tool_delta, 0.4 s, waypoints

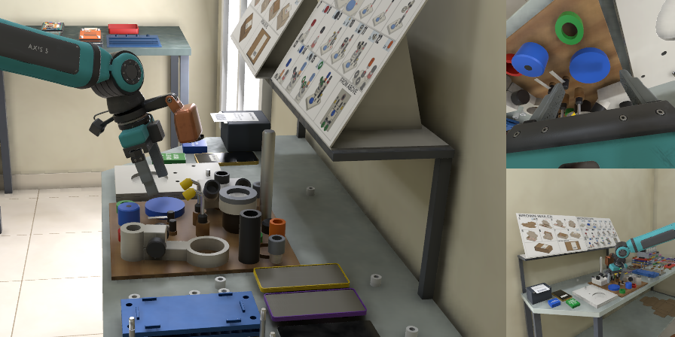R -172 560 1406, 34 94 -3, 8 0 100, 90. Camera 637, 1 35 94, 100 -4 0

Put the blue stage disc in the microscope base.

R501499511500500500500
